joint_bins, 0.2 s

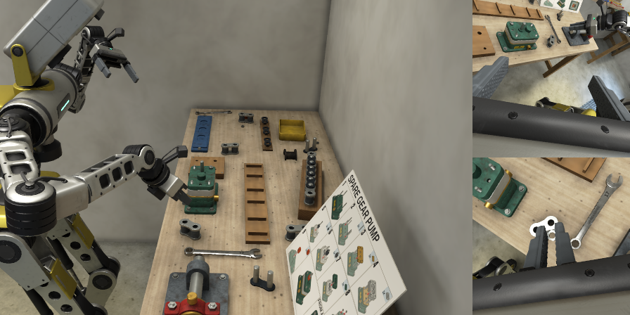R joints 87 66 -94 127 -111 51 27, 443 -166 154, 46 39 -80, 64 -77 0, 12. L joints -22 50 85 143 -47 92 15, 220 271 350, 54 -70 -47, -59 -71 37, 110. Torso joints 420. Base. Camera 519 -1202 826, 5 88 -47, 100 -5 2

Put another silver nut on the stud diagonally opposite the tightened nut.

124 89 126 123 103 138 164 0 128 127 128 128 128 128 128 255 129 128 128 128
